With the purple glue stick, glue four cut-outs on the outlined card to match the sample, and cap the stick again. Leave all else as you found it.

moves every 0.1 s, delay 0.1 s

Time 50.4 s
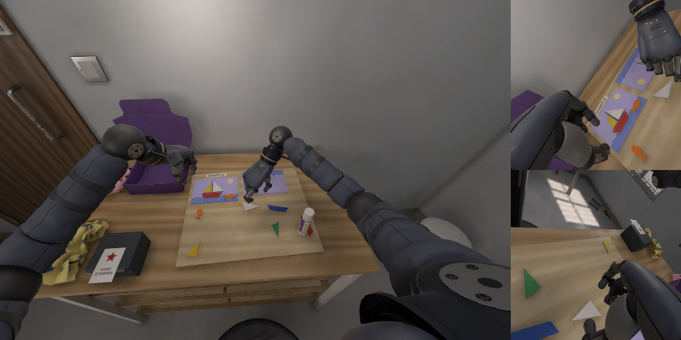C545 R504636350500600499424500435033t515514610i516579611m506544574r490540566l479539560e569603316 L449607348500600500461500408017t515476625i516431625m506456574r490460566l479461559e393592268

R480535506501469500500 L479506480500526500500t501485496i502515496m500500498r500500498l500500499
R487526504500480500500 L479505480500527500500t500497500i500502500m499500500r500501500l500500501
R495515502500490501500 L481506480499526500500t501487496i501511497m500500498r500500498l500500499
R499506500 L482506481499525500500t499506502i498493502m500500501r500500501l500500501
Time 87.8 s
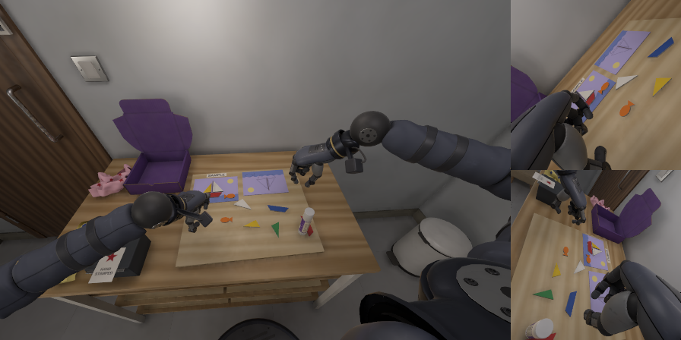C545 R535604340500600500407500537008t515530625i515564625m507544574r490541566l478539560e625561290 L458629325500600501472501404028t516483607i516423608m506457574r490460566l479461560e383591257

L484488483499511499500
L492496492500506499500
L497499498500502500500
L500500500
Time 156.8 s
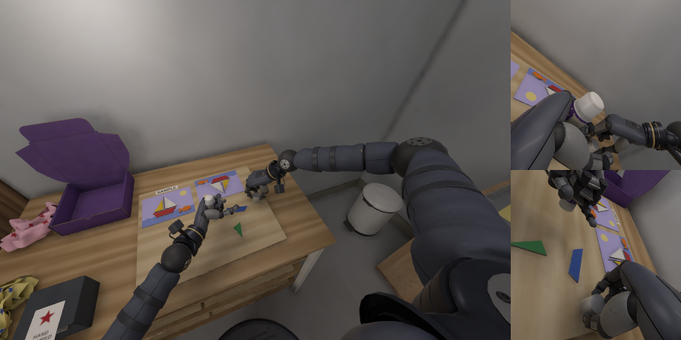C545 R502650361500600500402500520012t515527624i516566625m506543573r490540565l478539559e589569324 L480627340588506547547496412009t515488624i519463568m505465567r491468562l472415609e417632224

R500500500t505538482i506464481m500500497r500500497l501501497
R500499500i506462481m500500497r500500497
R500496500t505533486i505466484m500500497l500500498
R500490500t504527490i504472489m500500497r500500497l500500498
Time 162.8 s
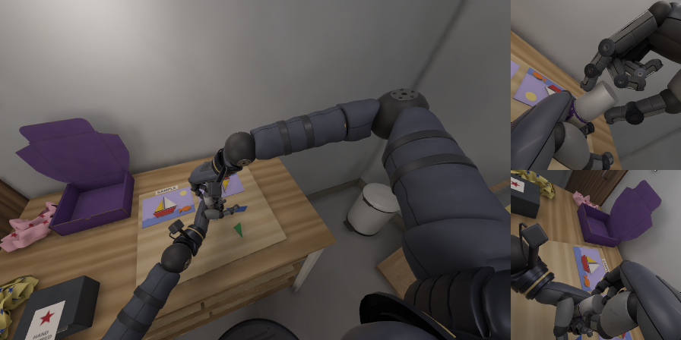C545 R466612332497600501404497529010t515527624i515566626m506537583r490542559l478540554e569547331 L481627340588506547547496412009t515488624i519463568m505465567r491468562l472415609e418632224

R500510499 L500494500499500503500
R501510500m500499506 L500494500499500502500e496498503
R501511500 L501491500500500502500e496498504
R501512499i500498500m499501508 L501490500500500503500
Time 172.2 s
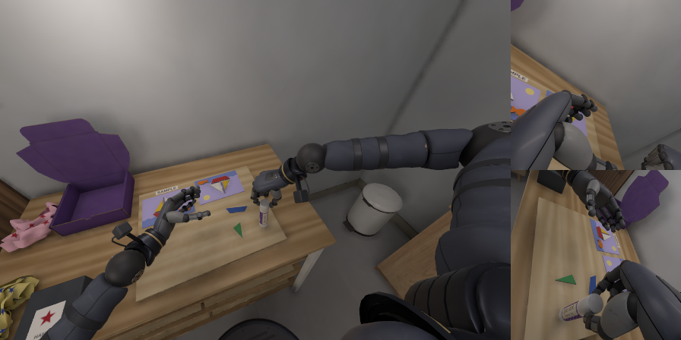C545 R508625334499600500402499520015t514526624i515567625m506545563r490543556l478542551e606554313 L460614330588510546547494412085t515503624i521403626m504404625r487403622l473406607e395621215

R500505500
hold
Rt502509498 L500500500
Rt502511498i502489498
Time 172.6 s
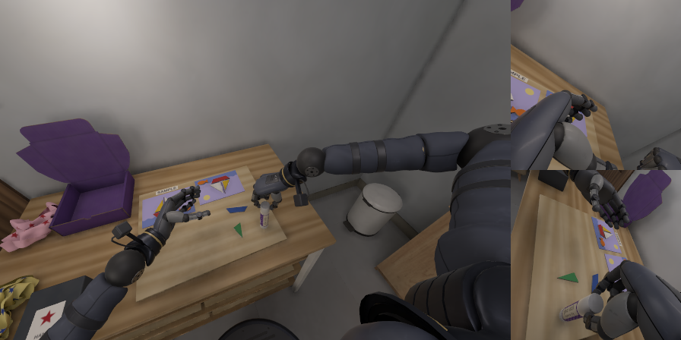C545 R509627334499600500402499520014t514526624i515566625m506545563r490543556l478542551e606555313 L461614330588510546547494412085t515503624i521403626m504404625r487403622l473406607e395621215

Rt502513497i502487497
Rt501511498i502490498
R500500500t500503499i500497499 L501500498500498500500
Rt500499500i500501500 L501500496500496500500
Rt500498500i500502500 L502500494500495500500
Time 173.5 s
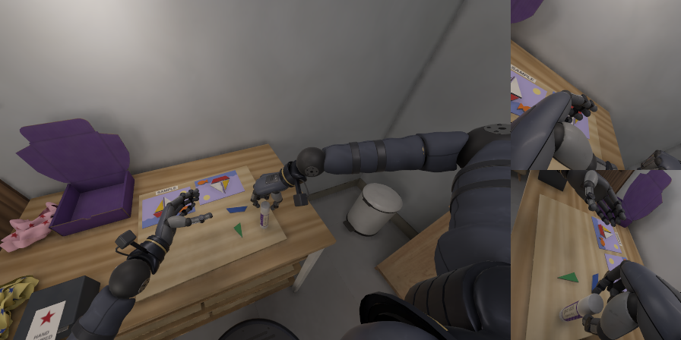C545 R509627334500600499402500520021t514522624i515571625m506545563r490543556l478542551e606555313 L462614327583510555556494417085t515503624i521403626m504404625r487403622l473406607e405627209

R500490500m500500506r500498507l500498506 L504500491500492500500
R501483500m500500506r500500504 L503500491500492500500
R502477500t500497500m500500505r500500504l500500503 L503500492500492500500e532510485
R507475502l501500502 L504500492500492500500e533508485
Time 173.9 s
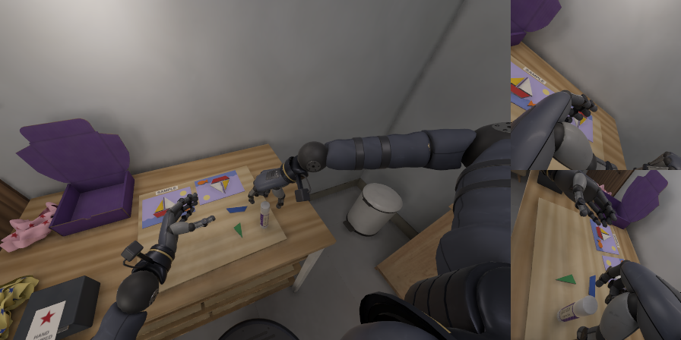C545 R509623334500600500402500520045t515506624i515588625m506544570r490541562l478539557e607553312 L462614324577510563564494423085t515503624i521403626m504404625r487403621l473406607e419632201

R514477504m500500502r499500502 L504500492500492500500
R523479508 L504499492501492500500
R529482510r500499501l500500501 L503500492500493500500
R530484510r500499501 L503500493500493500500
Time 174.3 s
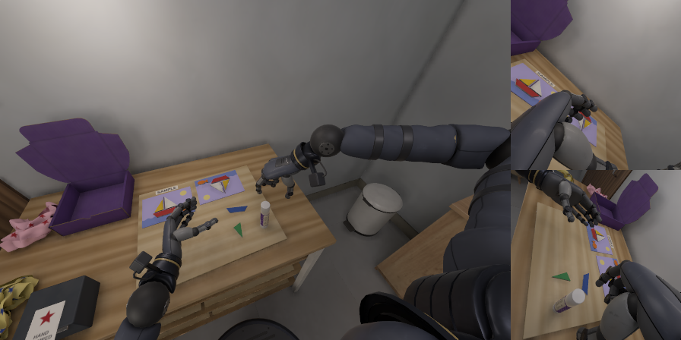C545 R515613336499600500402500520047t515505624i515589625m506544574r490541565l479539559e613551307 L464614321569510572573495431085t515503624i521403626m504404625r487403622l473406607e434634195

R527485509 L503500494500494500500
R521489507 L502500494500495500500
R514493505 L501500495500496500500
R506497502
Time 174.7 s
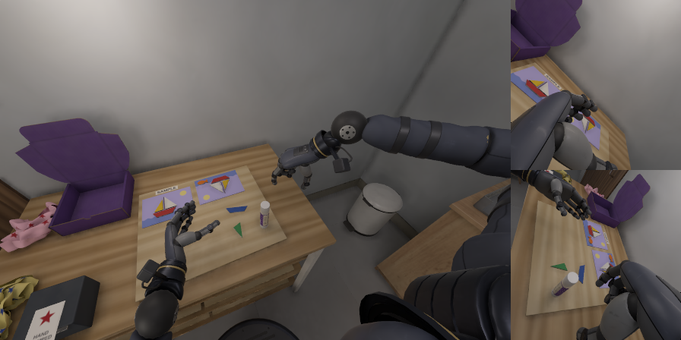C545 R527606340499600500402499520047t515505624i515589625m506544574r490540566l478539559e619552299 L464614318561510578579495439085t515503624i521403626m504404625r487403622l473406607e446634190

L500500500500499499500
hold
L500500500500500500500
hold
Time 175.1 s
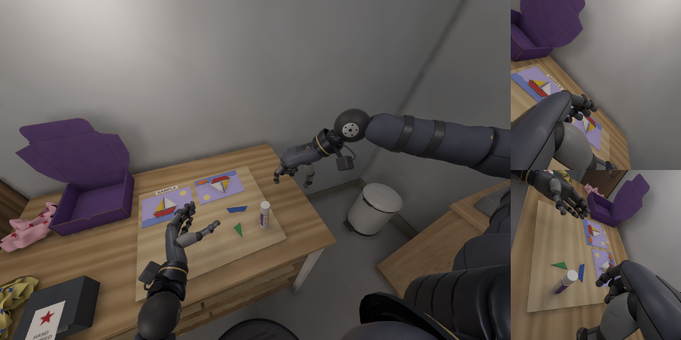C545 R528606340500600500402500520047t515505624i515589625m506544574r490540566l478539559e620552298 L464614318560510579580494440085t515503624i521403626m504404625r487403621l473406607e450633189

hold
hold
hold
hold
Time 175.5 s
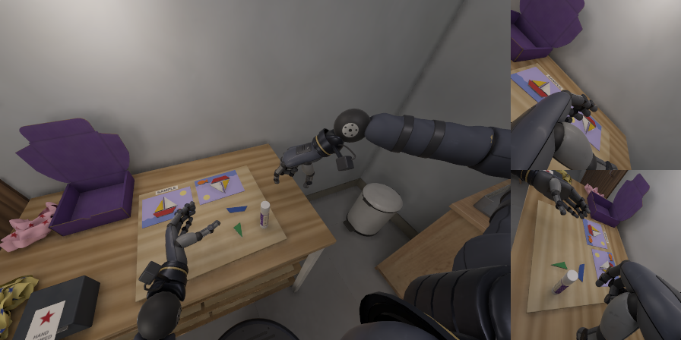C545 R528606340500600500402500520047t515505624i515589625m506544574r490540566l478539559e620552298 L465614318560510579580494440085t515503624i521403626m504404625r487403622l473406607e449633189

hold
hold
hold
hold
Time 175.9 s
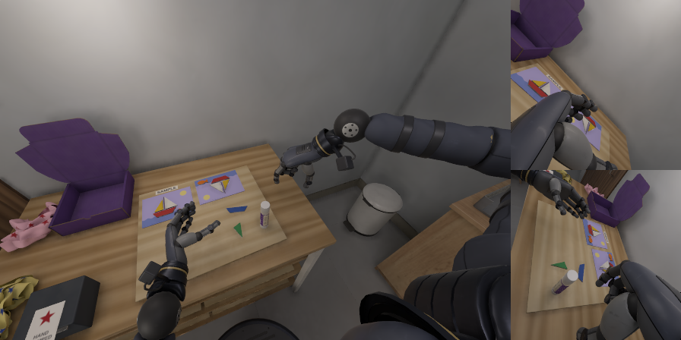C545 R528606340500600500402500520047t515505624i515589625m506544574r490540566l478539559e620552298 L465614318560510579580494440085t515503624i521403626m504404625r487403622l473406607e449633189

done
